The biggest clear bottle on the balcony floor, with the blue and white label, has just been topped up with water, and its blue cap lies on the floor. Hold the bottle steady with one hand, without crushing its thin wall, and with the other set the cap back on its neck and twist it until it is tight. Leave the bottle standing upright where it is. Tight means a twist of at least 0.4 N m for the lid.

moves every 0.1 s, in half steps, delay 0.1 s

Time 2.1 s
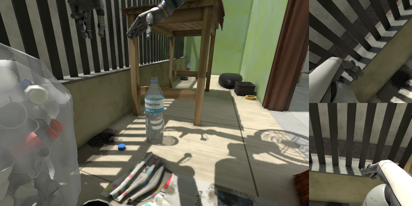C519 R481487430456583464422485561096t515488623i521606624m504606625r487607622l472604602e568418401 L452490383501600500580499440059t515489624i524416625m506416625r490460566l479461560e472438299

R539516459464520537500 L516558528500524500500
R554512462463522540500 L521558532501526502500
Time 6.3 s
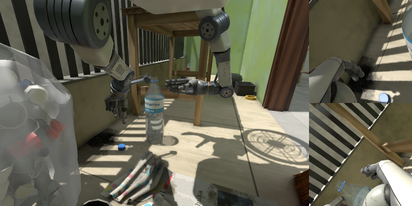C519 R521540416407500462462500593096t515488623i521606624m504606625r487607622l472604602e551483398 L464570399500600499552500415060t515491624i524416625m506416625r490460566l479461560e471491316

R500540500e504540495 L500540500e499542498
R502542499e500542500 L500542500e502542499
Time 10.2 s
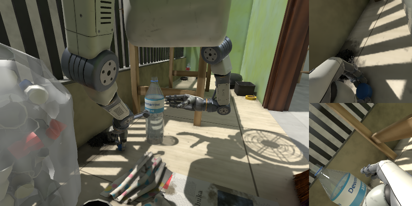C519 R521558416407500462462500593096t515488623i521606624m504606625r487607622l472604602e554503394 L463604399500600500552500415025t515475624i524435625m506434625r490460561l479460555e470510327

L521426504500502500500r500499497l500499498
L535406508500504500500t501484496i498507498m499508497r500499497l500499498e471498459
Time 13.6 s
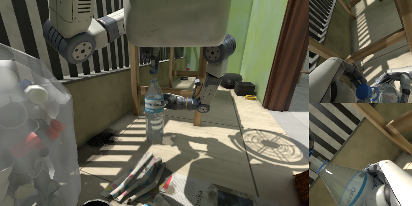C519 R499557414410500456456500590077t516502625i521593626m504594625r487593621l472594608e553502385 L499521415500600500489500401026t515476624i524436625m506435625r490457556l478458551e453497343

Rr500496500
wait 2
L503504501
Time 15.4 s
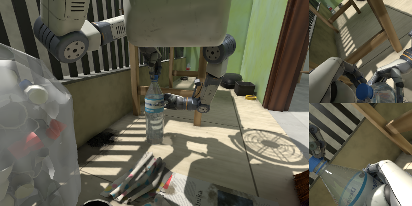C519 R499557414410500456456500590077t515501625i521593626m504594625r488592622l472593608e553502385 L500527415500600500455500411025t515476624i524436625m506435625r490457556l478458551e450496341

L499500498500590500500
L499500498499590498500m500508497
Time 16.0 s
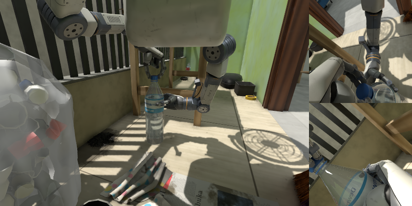C519 R499557414410500456456500590077t515501625i521593626m504594625r488593622l472593608e553502385 L501528415500600500402500481025t516476624i524436625m507435625r490457556l478458551e446484353

Rl501500500 L500498500500508500500t499487497i499506498m500505498
Lt499486497m500506498
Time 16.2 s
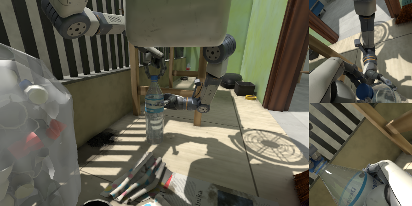C519 R499557414410500456456500590077t515501625i521593626m504594625r488593622l472593608e553502385 L501528414500600500401500489026t516476624i523436625m507435625r490457556l478458551e447483355

Lt500484496i499507498m500507497
Rl500499500 Lt500487497i499506498m500506498
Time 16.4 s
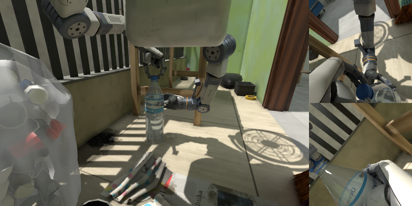C519 R499557414410500456456500590077t515501625i521593626m504594625r488593622l473593608e553502385 L501528414500600500401500489026t515476624i524436625m507435625r490457556l478458551e447483355

Lt500496499i499502499m500502499
Rt500515500l499500500 Lt500501500i500499500m500499500
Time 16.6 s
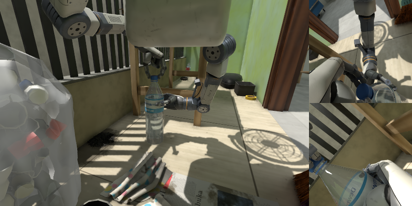C519 R499557414410500456456500590077t515501625i521593626m504594625r488593622l473593608e553502385 L501528414500600500401500489026t515476624i524436625m507435625r490457556l478458551e447483355

Lt500503500i500497500m500497500
Lt500505500i500495500m500495500
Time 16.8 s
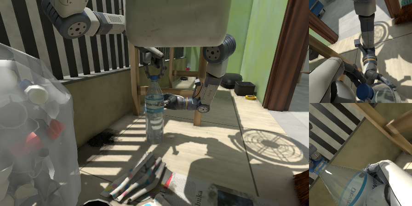C519 R499557414410500456456500590077t515502625i521593626m504594625r488593622l472593607e553502385 L501527414500600500401500488029t515478624i524435625m507434625r490457556l478458551e447483355

Lt500506500i500491500m500491500r500501502l501502502
Lt500503500i500493500m500493500r500502506l501502505
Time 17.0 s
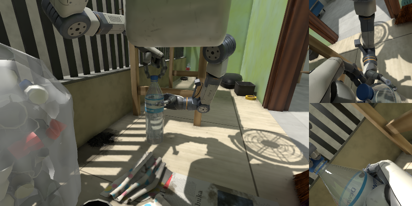C519 R499557414410500456456500590077t515502625i521593626m504594625r488593622l472594608e553502385 L501527414500600500401500489032t515479624i524433625m507432625r490457556l478458551e447483355

Lt500499500m500496500r500501504l500501504
Lt500498500r500501503l500501503
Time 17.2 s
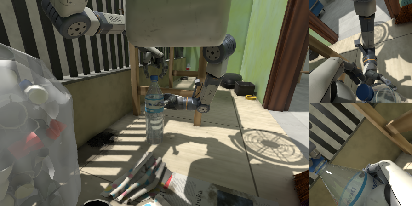C519 R499557414410500456456500590077t515502625i521593626m504594625r488593622l472594608e553502385 L501527414500600500401500489042t515483624i524426625m507425625r490459560l479460554e447483355

Lr500500502l500500502
hold
L498500501r500500502l501500502
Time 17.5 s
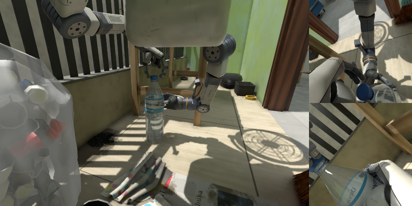C519 R499557414410500456456500590077t515502625i521593626m504594625r488593622l472594608e553502385 L501527414500600500401500489040t515481624i524426625m507425625r490459562l478461556e447483355

L497498502500498500500r500500502
L498498501500482500500r500500502l500500502
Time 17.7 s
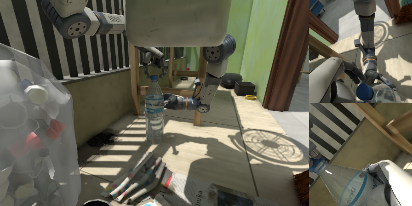C519 R499557414410500456456500590077t515502625i521593626m504594625r488593622l472594608e553502385 L500527415500600500401500488040t515481624i524426625m507425625r490459563l478461557e447483355

L500500500500462500500r500500502l500500502
L500502500500440500500
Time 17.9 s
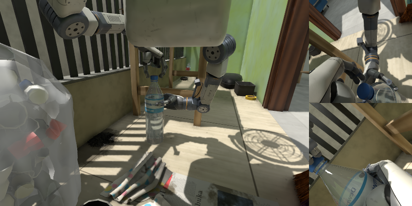C519 R499557414410500456456500590077t515502625i521593626m504594625r488593622l472594608e553502385 L500527415500600500402500479040t515481624i524426625m507425625r490459564l478461558e446483354

L500502500500422500500e485530453
L500500500500414500500r500501501
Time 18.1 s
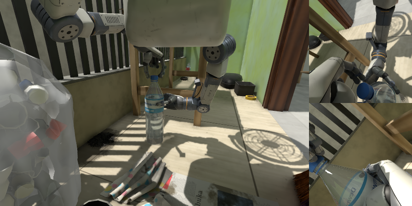C519 R499557414410500456456500590077t515502625i521593626m504594625r488593622l472594608e553502385 L500527415500600500408500462040t515481624i524426625m507425625r490459565l478461559e444485350

L500500500500408500500
L500500500500408500500
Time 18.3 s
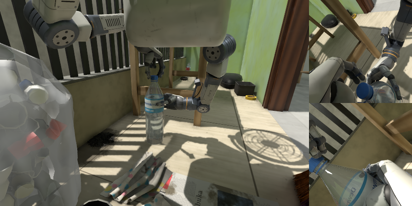C519 R499557414410500456456500590077t515502625i521593626m504594625r488593622l472594608e553502385 L500527415500600500430500428040t515481624i524426625m507425625r490460566l478461560e443489345

L500500500501414502500
L499500503501430502500
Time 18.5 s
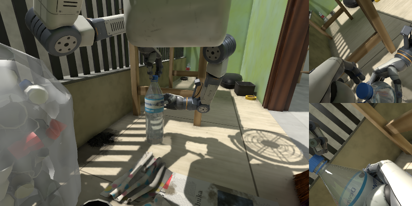C519 R499557414410500456456500590077t515502625i521593626m504594625r488593622l472594608e553502385 L500527415500600500459500409040t515481624i524426625m507425625r490460566l478461560e446493342

L501500502500450500500e546534492
L500500500500474500500
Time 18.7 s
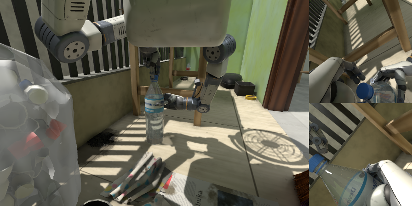C519 R499557414410500456456500590077t515502625i521593626m504594625r488593622l472594608e553502385 L500527415500600500481500402040t515481624i524426625m507425625r490460566l478461560e450496341

hold
hold
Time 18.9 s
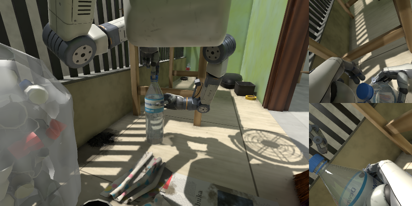C519 R499557414410500456456500590077t515502625i521593626m504594625r488593622l472594608e553502385 L500527415501600500489500401040t515481624i524426625m507425625r490460566l478461560e454499341

hold
L500504500t500488500i500511500m499512500
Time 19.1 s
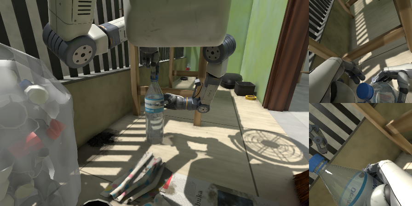C519 R499557414410500456456500590077t515502625i521593626m504594625r488593622l472594608e553502385 L500527415500600500489500401040t515481624i524426625m507425625r490460566l478461560e454499341

L498506501
Lt500488500i500511500m500513500
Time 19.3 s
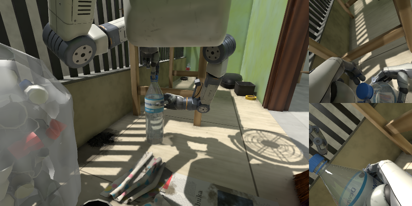C519 R499557414410500456456500590077t515502625i521593626m504594625r488593622l472594608e553502385 L500527415500600500488500401037t515479624i524428625m507427625r490460566l478461560e454499341

L498502501t500496499i500499500m500501499
Lt501487496i499502499m500504497r500499498l501500498
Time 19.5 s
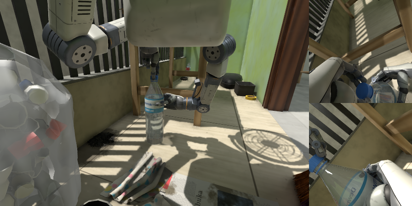C519 R499557414410500456456500590076t515502625i521593626m504594625r488593622l472594608e553502385 L500527415500600500488500401027t515476626i524434626m506434627r490460566l478461560e454499341

Lt502478492i498506497m499507495r500500497
Lt502477492i498509497m499510495l501500497
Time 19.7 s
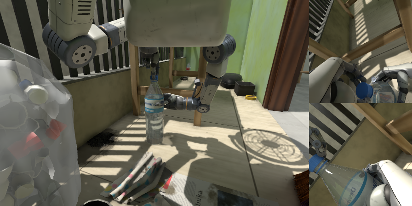C519 R499557414410500456456500590076t515502625i521593626m504594625r488593622l472594608e553502385 L500528415500600500488500401027t515474625i524433625m506433625r490460565l479461559e454499341

L500502500500502500500t502477493i498512497m500512496r500500497
L500502500500516500500t501482495i499510498m500511497r500500497l501500497
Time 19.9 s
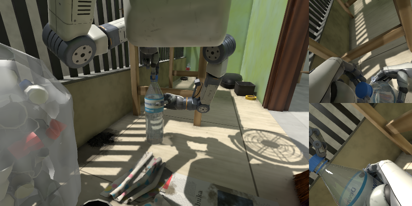C519 R499557415410500456456500590076t515502625i521593626m504594625r488593622l472594608e553502385 L500528415500600500488500401025t516473624i523433625m506433625r490460563l479461557e454499341

Rt500516500i499491500m500495500r500496500l500497501 L498500501500536500500t500484496i499508498m500509497
L498500501500560500500t500481495i499509498m500510497r500500497l500500498
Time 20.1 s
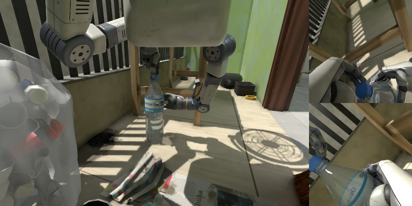C519 R499557414410500456456500590076t515502625i521593626m504594625r488593622l472594608e553502385 L500528415500600500480500402025t516473624i524433625m506433625r490460562l479461556e453499340

L500500500500580500500t500478493i499510497l500500498
L500500500499590498500t500477492i499511497m500510496r500499497l500500498
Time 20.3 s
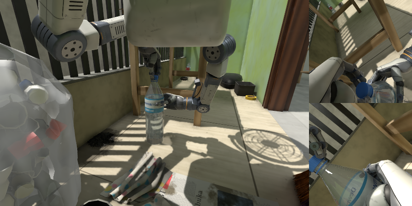C519 R499557414410500456456500590076t515502625i521592626m504593625r487592621l472592608e553502385 L500528415499600500455500411025t516474624i524433625m506434625r490460560l479461554e449496341

L500500500499590498500t500477493l500499498
L500498500499588498500r500499498e499466542
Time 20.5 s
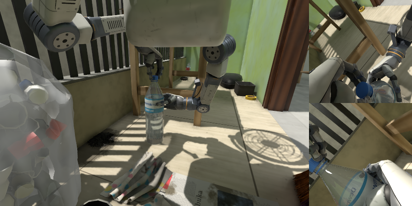C519 R499557414410500456456500590076t515502625i521592626m504593625r487592621l472592608e553502385 L500528415499600499428499431025t516473624i524433625m506434625r490460559l479461553e444490344

L500498500499586498500
L500498500501570497500
